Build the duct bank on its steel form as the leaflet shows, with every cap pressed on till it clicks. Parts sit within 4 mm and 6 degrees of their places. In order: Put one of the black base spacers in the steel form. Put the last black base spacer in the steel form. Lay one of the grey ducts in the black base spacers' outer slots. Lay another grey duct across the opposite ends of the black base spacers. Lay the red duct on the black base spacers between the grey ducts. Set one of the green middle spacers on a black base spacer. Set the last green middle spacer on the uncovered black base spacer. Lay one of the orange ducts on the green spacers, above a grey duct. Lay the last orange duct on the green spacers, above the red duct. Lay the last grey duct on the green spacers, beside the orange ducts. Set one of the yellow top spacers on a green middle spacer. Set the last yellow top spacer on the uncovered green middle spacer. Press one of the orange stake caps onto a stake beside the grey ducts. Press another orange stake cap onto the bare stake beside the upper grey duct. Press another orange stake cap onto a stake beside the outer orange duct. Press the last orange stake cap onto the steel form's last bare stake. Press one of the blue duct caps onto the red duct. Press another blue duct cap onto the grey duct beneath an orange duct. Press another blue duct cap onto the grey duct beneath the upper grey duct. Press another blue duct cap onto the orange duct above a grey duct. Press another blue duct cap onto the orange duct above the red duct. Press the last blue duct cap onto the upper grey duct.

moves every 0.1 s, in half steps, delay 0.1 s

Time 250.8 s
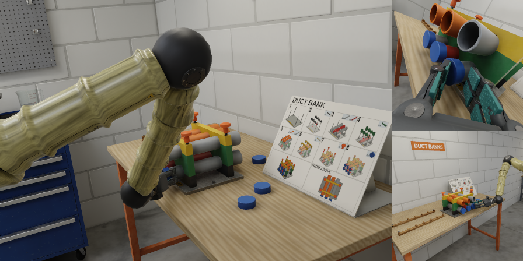C515 R461620541527521594596483476037e492515426

R485492456e502494470
R483492455500502500500e504496467
R490482465497510497500e494484487
R503468478494522489500
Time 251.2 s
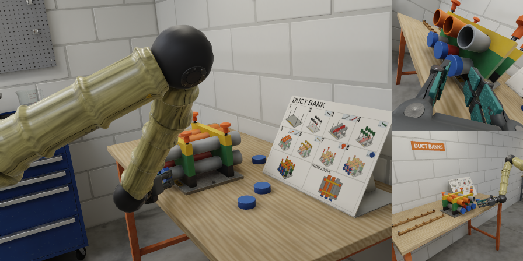C515 R459618532530521593595482473037e492513420

R513448481488538483500
R520434472480552479500e448414558
R529426467475558481500e448416545
R535428465471558484537e464444519
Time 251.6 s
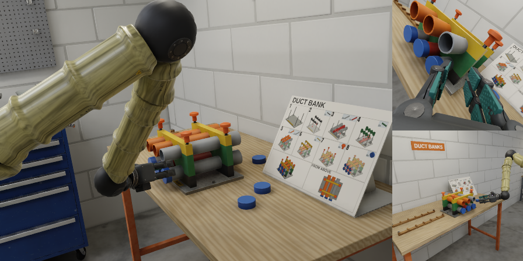C515 R464605526562526574577465447037e483497428

R547434465469558489500e477462501
R559438467465560495500e468454505
R565446474461560503500e463448508
R573452477461560509500
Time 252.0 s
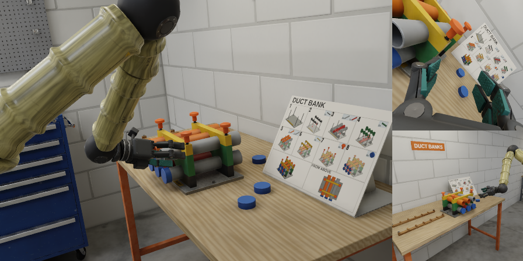C515 R476592519587537533549446432074e477488428

R583466482462556517500
R590480486460554526500
R592490492464550536500
R589498495466544543500
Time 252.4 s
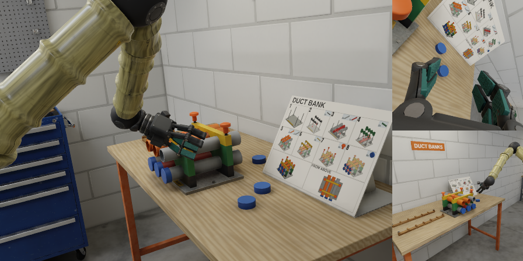C515 R495587515582556486534433433074e474485429

R587510496471538550500
R585522494478534554500e537556504
R580536492485528560500
R572546488492524562500
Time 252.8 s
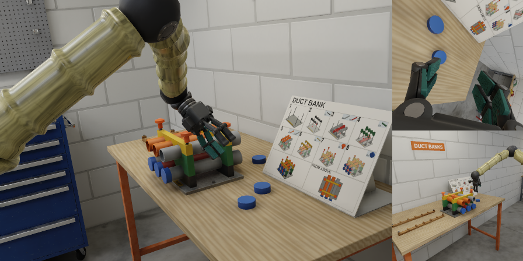C515 R514592514546577456544437436074e482496430

R559556486499518564500
R545564484506514566500
R535568484511510564500
R525568485516506560500
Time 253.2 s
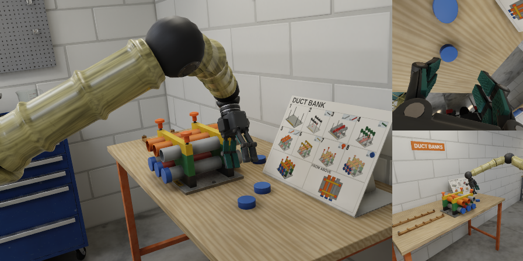C515 R525605511498589455561466428074e491514428

R515558489519504550500
R508548491518502540500
R502532493513500527500
R499520496510500516500
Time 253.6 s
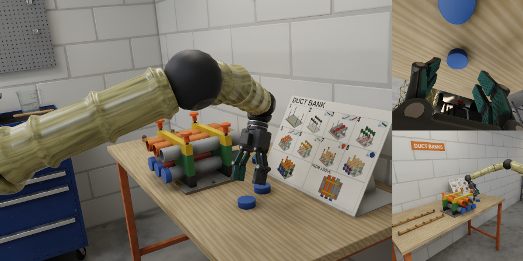C515 R527616509468589466566495425074e496528425

R497508499504500507500
hold
hold
hold
hold
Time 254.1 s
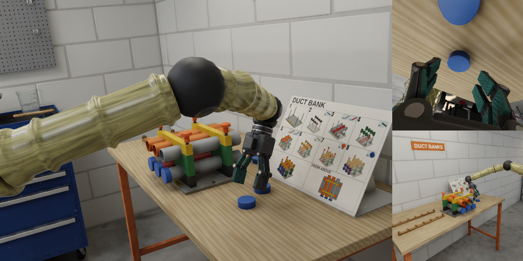C515 R527618509465588468566499425074e497529424

R496498501
hold
hold
hold
R492514494
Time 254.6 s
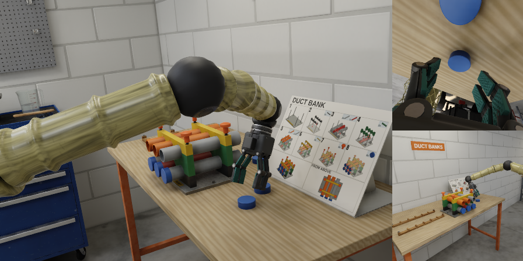C515 R527618509465588468566499425074e497529424

R485532488503502501500
R482540483
R482538485500500500500
R485530488
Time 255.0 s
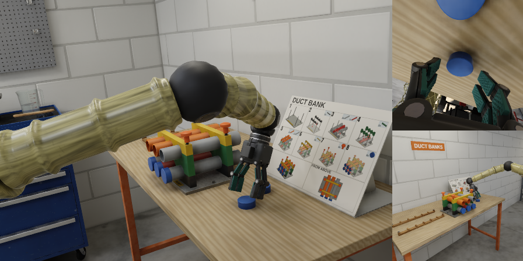C515 R524625506465588469566500424074e498531421

R489522493
R494510496
hold
hold
